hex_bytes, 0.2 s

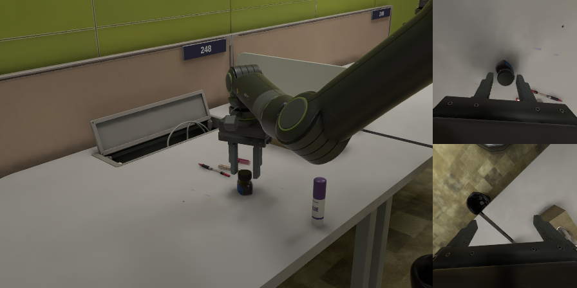R 494 264 1094, 0 100 0, -99 0 -13, 110. L 54 443 946, 0 100 0, -89 0 46, 44. Camera 1316, -1 37 93, 100 3 0

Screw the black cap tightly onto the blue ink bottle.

8008008008008008000007FD8056E4800800800740
